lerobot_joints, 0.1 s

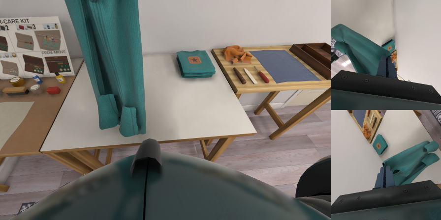R joints 149 -5 -98 79 110 -105 14, 392 37 1286, 57 -35 -75, -64 38 -67, 3. L joints 129 49 -83 101 105 -82 -62, 468 157 1289, 57 -34 -75, 64 -38 66, 4. Torso joints 379. Base. Head -6 52. Camera 104 -7 1301, 62 -6 -78, -10 -100 0
{"right_j1.pos": 148.8, "right_j2.pos": -4.8, "right_j3.pos": -98.0, "right_j4.pos": 78.6, "right_j5.pos": 109.9, "right_j6.pos": -105.4, "right_j7.pos": 14.4, "right_grip.pos": 3, "left_j1.pos": 128.7, "left_j2.pos": 49.1, "left_j3.pos": -82.9, "left_j4.pos": 101.3, "left_j5.pos": 104.6, "left_j6.pos": -82.1, "left_j7.pos": -61.5, "left_grip.pos": 3, "t1.pos": 379.3, "forward.pos": 0.0, "left.pos": 0.0, "turn_left.pos": 0.0, "pan.pos": -5.6, "tilt.pos": 51.6}

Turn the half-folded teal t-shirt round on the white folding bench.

{"right_j1.pos": 148.8, "right_j2.pos": -4.8, "right_j3.pos": -98.0, "right_j4.pos": 78.6, "right_j5.pos": 109.8, "right_j6.pos": -105.4, "right_j7.pos": 14.3, "right_grip.pos": 0, "left_j1.pos": 128.7, "left_j2.pos": 49.1, "left_j3.pos": -82.9, "left_j4.pos": 101.3, "left_j5.pos": 104.6, "left_j6.pos": -82.1, "left_j7.pos": -61.4, "left_grip.pos": 0, "t1.pos": 379.3, "forward.pos": 0.2, "left.pos": 0.0, "turn_left.pos": 0.0, "pan.pos": -5.6, "tilt.pos": 51.6}
